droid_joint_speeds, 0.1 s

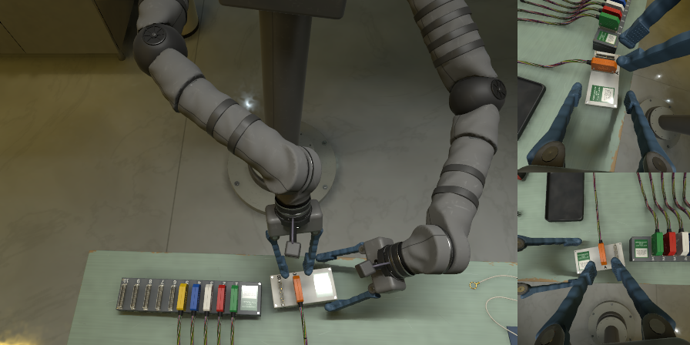R joints 84 -7 -94 56 -136 77 -152, 681 151 114, 43 15 -89, 33 -94 0, 31. L joints 56 38 -52 63 -106 80 -85, 684 227 59, 22 -63 -74, -94 -33 0, 88. Camera 851 144 892, -42 -13 -90, -22 98 -4

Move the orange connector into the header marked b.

[-0.05, -0.04, 0.00, -0.12, 0.01, -0.06, -0.04, 0.75, -0.01, -0.18, -0.03, -0.21, -0.01, -0.10, -0.05, 0.29]
